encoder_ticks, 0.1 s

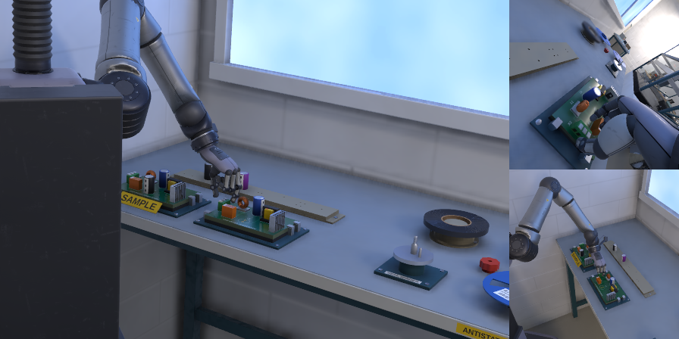R joints 128 7 -41 116 -14 -31 122, 260 -445 58, 0 0 -100, -81 -58 0, 20, tips 12 16 104, 12 63 105, 6 36 60, -8 33 54. Torso joints 832. Base. Camera -1438 174 715, 88 -36 -31, -36 -93 6
3500,2125,1584,3371,1893,1699,3431,20,12,16,104,12,63,105,6,36,60,-8,33,54,832,0,0,2048

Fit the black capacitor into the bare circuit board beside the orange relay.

3553,2106,1589,3320,1857,1618,3401,21,12,16,104,12,63,105,6,36,61,-8,34,54,832,0,0,2048
